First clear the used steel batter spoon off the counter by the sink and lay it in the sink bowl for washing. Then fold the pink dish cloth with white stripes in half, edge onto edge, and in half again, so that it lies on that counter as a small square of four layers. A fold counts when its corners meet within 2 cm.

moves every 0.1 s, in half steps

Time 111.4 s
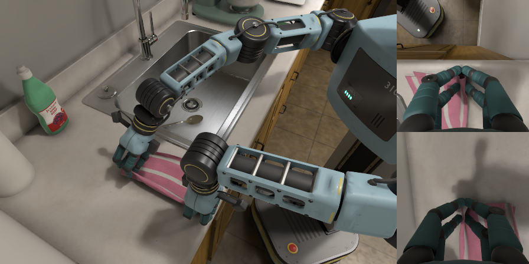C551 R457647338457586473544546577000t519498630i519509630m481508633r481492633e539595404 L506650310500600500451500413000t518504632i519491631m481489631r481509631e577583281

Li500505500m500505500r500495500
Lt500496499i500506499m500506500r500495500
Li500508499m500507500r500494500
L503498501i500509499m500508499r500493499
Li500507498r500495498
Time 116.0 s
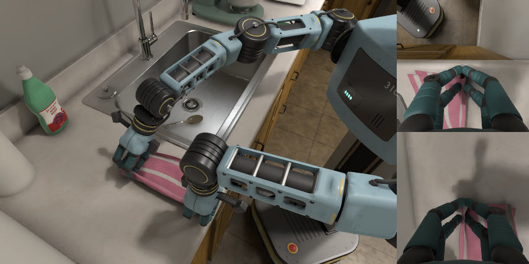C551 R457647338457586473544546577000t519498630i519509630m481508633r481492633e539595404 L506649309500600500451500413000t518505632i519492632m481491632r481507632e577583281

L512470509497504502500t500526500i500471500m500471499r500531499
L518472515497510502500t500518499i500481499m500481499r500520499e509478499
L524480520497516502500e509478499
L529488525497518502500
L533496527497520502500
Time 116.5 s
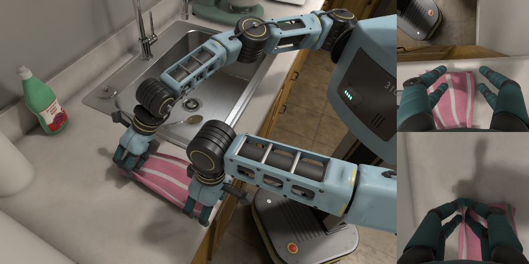C551 R457647338457586473544546577000t519498630i519509630m481508633r481492633e539595404 L508644311498600497446497416058t518537632i519463631m481463631r481537631e578579280

L533498527497520502500
L532500525498520501500
L531500524498520501500
L526500519498516501500
L521500515498512501500
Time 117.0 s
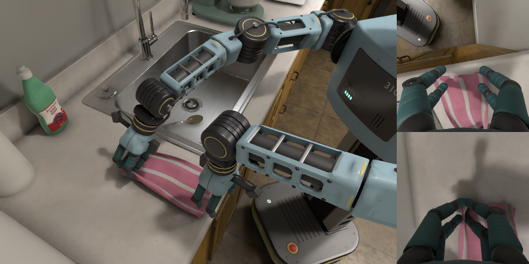C551 R457647338457586473544546577000t519498630i519509630m481508633r481492633e539595404 L514644316497600496435495424058t518537632i519463631m481463631r481538631e580577278

L513500511
L509500506500504500500
hold
hold
hold
L503506501502500499500
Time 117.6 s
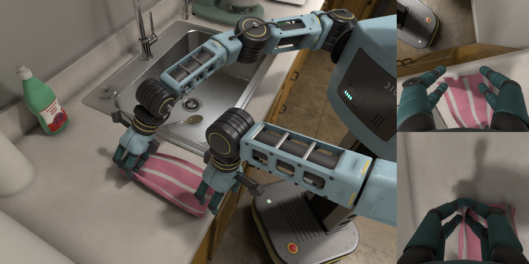C551 R457647338457586473544546577000t519498630i519509630m481508633r481492633e539595404 L515644317496600496433494426058t518537632i519463631m481463631r481538631e581576278

L501516502502500496500
L501526502504500495500
L501532502
L503530501
L503522501
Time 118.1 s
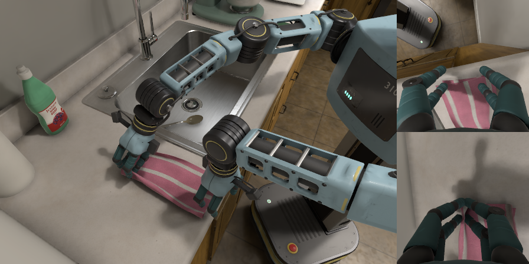C551 R457647338457586473544546577000t519498630i519509630m481508633r481492633e539595404 L515649318499600498433497426058t518537632i519463631m481463631r481538631e580579278

L503506501
L503498501
hold
L503498501
L502502499
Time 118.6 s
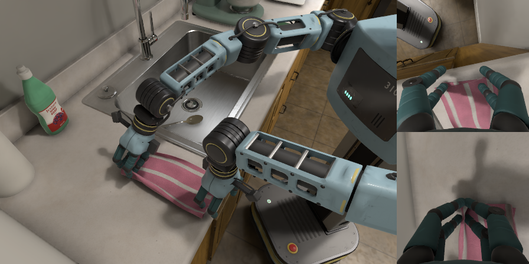C551 R457647338457586473544546577000t519498630i519509630m481508633r481492633e539595404 L515650318498600498433497426058t518537632i519463631m481463631r481538631e579579278

L502502499500496500500
L502504496500492500500t500502500i500498500m500498500r500502500
L501502495500490500500
L501504495500490500500t500504500i500496500m500496500r500504500
L501502495500490500500
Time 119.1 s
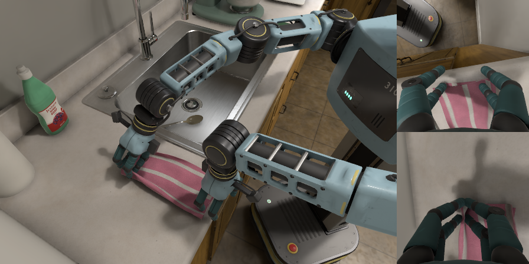C551 R457647338457586473544546577000t519498630i519509630m481508633r481492633e539595404 L515650317499600498436498423064t518540632i519460631m481460631r481540631e580579278

L501502495500490500500t500504500i500495500m500494500r500504500
L501502495500490500500
L501502495500492500500t500505500i500495500m500492500r500505500
L502500496
Lm500494500
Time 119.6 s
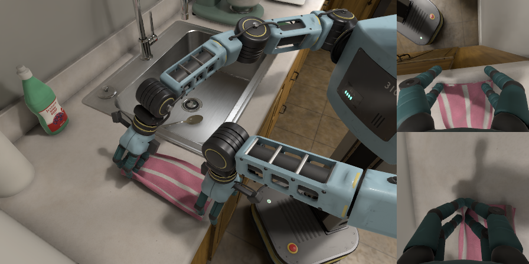C551 R457647338457586473544546577000t519498630i519509630m481508633r481492633e539596404 L515650316499600498441498420075t518546632i519455631m481454631r481545631e580580277

L502500499498498501500
Lm500497499r500502500
L503502501
hold
Lm500499500
Lm500499500
Lm500500501r500501499
Lm500501500
L503494501
L503484501m500501500
L503470501m500501501r500500501
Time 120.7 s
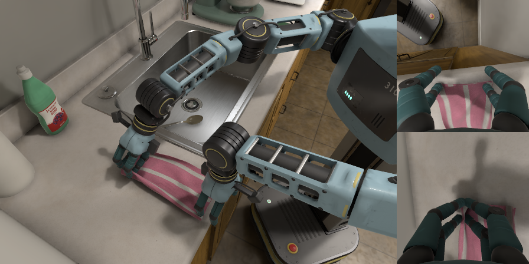C551 R457647338457586473544546577000t519498630i519509630m481508633r481492633e539596404 L515650316499600498441498419076t518546632i519454631m481452631r481547630e580579277

L503454501m500501501
L503448501m500501500
L503450501m500501500r500499500
L501462502
hold
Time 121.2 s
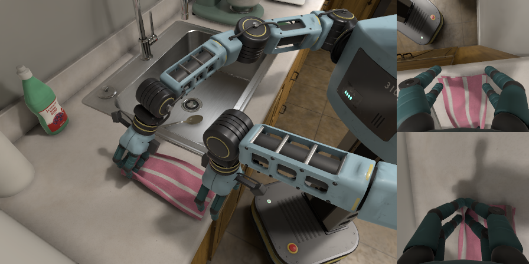C551 R457647338457586473544546577000t519498630i519509630m481508633r481492633e539595404 L515642316499600498441497419076t518546632i519454631m481454631r481546631e581576277

hold
hold
hold
hold
R504496502t500505497i500490495m500482491r500518491 L509484492504496502500i500499500m500499500r500501500
R504494502498500501500t500495499i500499498m500495495r500505495 L517468482506490506500
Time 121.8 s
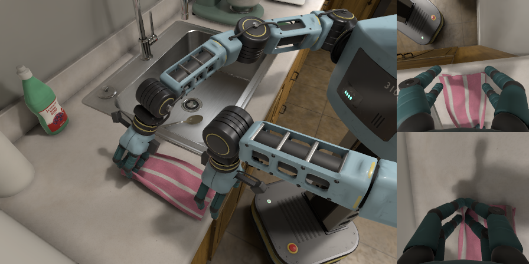C551 R457647338457586473544546577000t519498630i519509630m481508633r481492633e539595404 L515640316499600498441497419076t518546632i519454631m481454631r481546631e581575277

R503492501t500483501i500510501m500510498r500490498 L534448468511484510500
R504492500t500481501i500514501m500515498r500485498 L552436455513478513500
R504488500m500517499r500484499 L572434442515482517500
R505484501497498499500m500510500r500491500 L590440432515488521500
R511472507493494492500m500504500 L604452425516496523500
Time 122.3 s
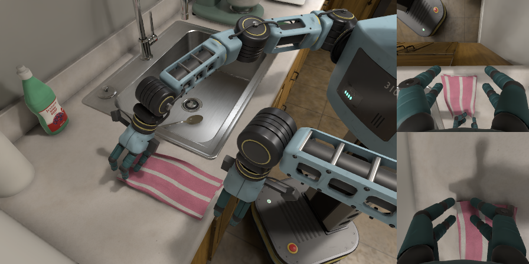C551 R457646338457586472543547577026t519479631i519521631m481521631r481479631e539595404 L523631309490599504450499413077t518546632i519454631m481453631r481546631e595571263

R519464516489490486500t500494500i500506500m500505500r500495500 L612462423516498523500
R529466525487486478500t500492500i500508500m500507500r500492500 L613472427515500524500
R536474532488484472500m500507500r500493500 L607476433512500521500
R538486531489486474500 L589482446510502517500
R533492527492488479500 L570486458508502514500
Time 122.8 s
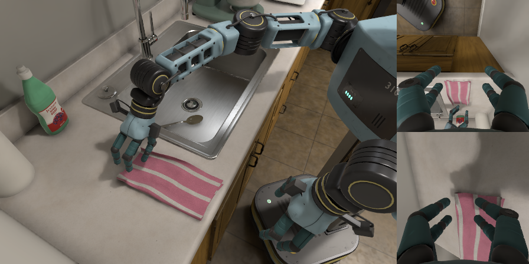C551 R462640341471588463544547577043t519470631i519529631m481530631r481470631e538593410 L544624294473595514451499413077t518546632i519454631m481453631r481546631e624579246

R521496520494492487500 L546492475
R512498512
hold
hold
hold
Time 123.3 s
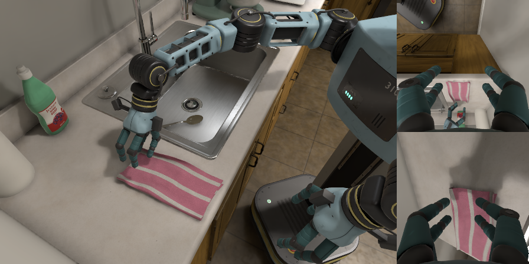C551 R464640343477589460544546577044t519470631i519530631m481530631r481470631e537593413 L549623291470594516451499413077t518546632i519454631m481453631r481546631e631584243

hold
hold
hold
R502500503
R500500504
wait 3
R505502504
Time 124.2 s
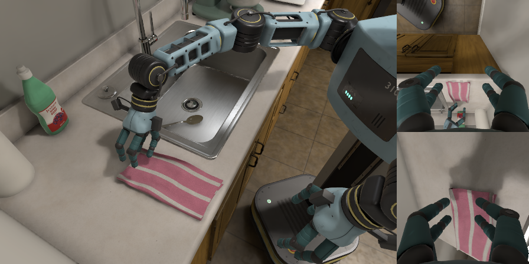C551 R464640344477589460544546577044t519470631i519530631m481530631r481470631e537594413 L550623291470594516451499413077t518546632i519454631m481453631r481546631e631583243

R506506506502500499500
R509514511
R511518514503500498500
R514522519507500496500
R516522523509500495500
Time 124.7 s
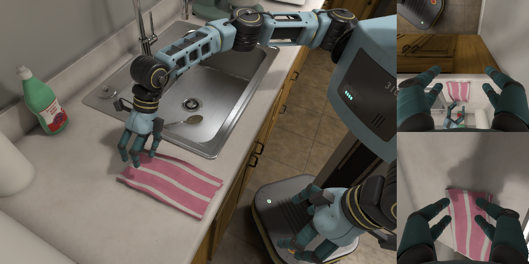C551 R465643345478590462544544578044t519470631i519530631m481530631r481470631e537594415 L550623291470594516451499413077t518546632i519454631m481453631r481546631e631583243

R516522523509500495500
R515520521509500495500
R511518519507500496500
R509514515
R506510510503500498500
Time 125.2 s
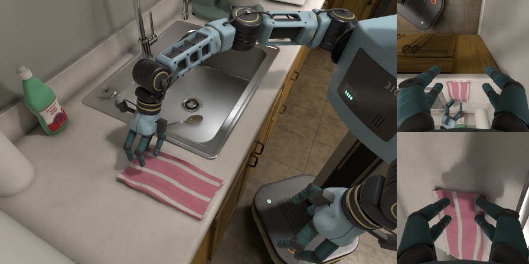C551 R467647349481592466545539580044t519470631i519530631m481530631r481470631e536595417 L550623291470594516451499413077t518546632i519454631m481453631r481546631e631583243

R506504506
hold
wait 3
R501500502
R501502502
R503504501
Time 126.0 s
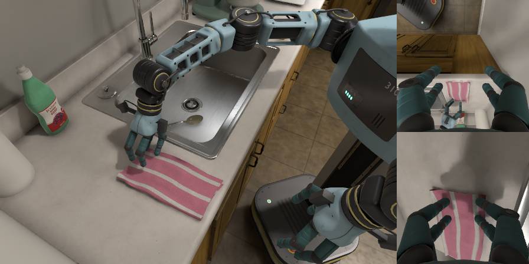C551 R467648349481593467545538581044t519470631i519530631m481530631r481470631e536595417 L550623291470594516451499413077t518546632i519454631m481453631r481546631e631583243

R503506501
R503506501
Ri500501500
hold
hold
Ri500502500
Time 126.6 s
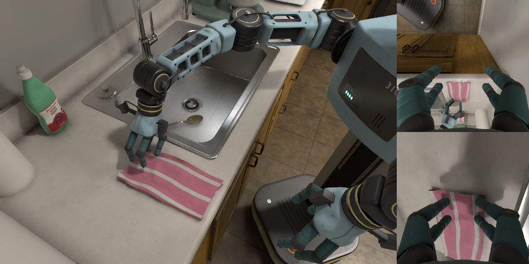C551 R467648349481593468545538581043t519470631i519529631m481530631r481470631e536595416 L550623291470594516451499413077t518546632i519454631m481453631r481546631e631583243

Ri500503501m500502501
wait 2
R500498500i500504501
R501490497m500503501
R499480494496500500500
R499468491
R499460491495500503500i500500499m500500499
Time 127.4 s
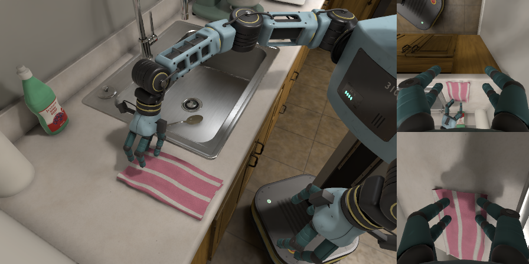C551 R467646348481592467545538580046t519470631i519532632m481532632r481470631e537595416 L549623290470594516451499413077t518546632i519454631m481453631r481546631e631583243

R500458493i500498499m500499499
R500464493497500502500
R501470495497500502500i500499500
hold
R502490499
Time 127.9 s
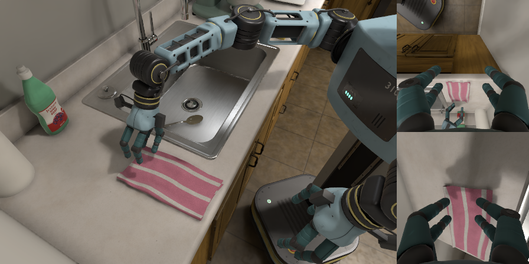C551 R467640346480591465545541580045t519470631i519531631m481531631r481470631e537592415 L550623291470594516451499413077t518546632i519454631m481453631r481546631e631583243

hold
hold
hold
R505498501501494502500
R509498499504486502500
R514498496507476503500
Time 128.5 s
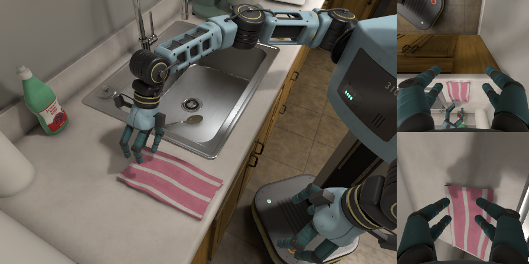C551 R467639346480591464544541580045t519470631i519531631m481531631r481470631e537592415 L550623291470594516451499413077t518546632i519454631m481453631r481546631e631583243

R518496491509466504500
R522496489510460505500
R523496488511454507500
R526498489512452509500
R524498490514450508500
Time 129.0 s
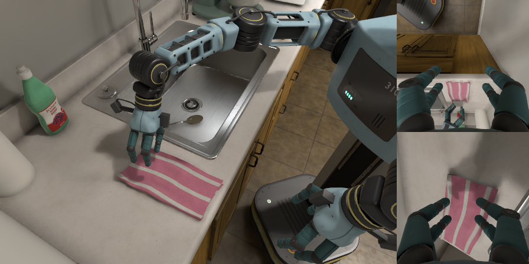C551 R470639344485593466522537590045t519470631i519531631m481531631r481470631e537592411 L550623290470594516451499413077t518546632i519454631m481453631r481546631e631583243

R524500490514450508500
R525500487514450508500
R526500489514450508500
R525500487514450508500
R524498490514450508500
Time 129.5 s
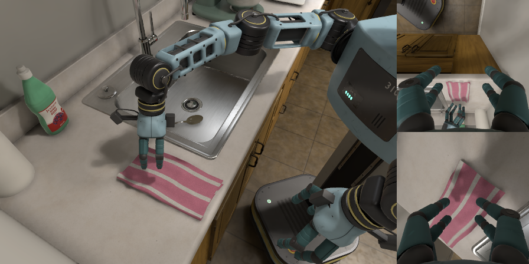C551 R475639341491595471486527595045t519470631i519531631m481531631r481470631e539592406 L550623290470594516451499413077t518546632i519454631m481453631r481546631e631583243

R526500489514450508500
R526500489513450506500
R526502489513450506500
R526502489513450506500
R526504489512450509500
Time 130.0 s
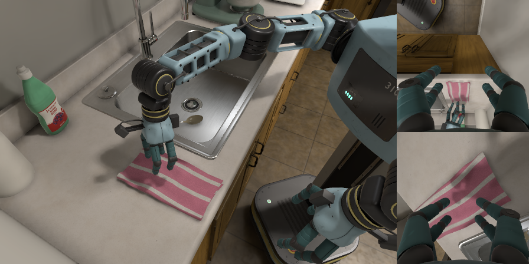C551 R479639339495597478455518587045t519470631i519531631m481531631r481470631e540592401 L550623290470594516451499413077t518546632i519454631m481453631r481546631e631583243

R526504489512450509500
R526504489512450509500
R528504488514450508500
R528504488514452508500
R526504489514454508500
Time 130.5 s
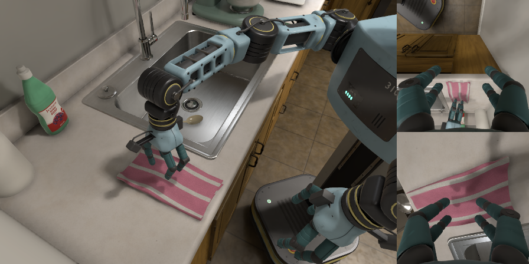C551 R483640336496599485428507569045t519470631i519531631m481531631r481470631e542591397 L550623291470594516451499413077t518546632i519454631m481453631r481546631e631583243

R524504490513456506500
R521504492510462505500
R517502494508470505500
R511502498504480502500
hold
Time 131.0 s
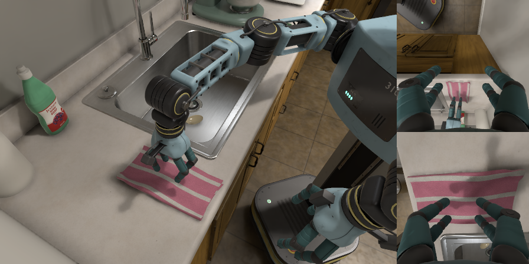C551 R487641334495599490414501551045t519470631i519531631m481531631r481470631e543591395 L550623290470594516451499413077t518546632i519454631m481453631r481546631e631583243

hold
hold
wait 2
R505506504
R502522503502500499500
R502538503
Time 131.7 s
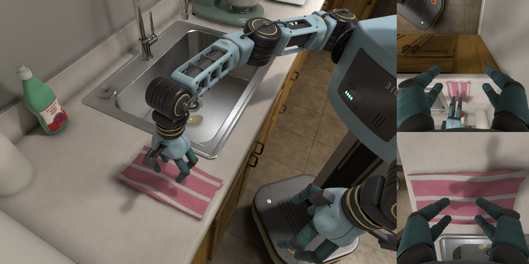C551 R487642334495599490412500548045t519470631i519531631m481531631r481470631e543592395 L550623290470594516451499413077t518546632i519454631m481453631r481546631e631583243

R500550504
R502550503
R502540503
R502528503
R504518502
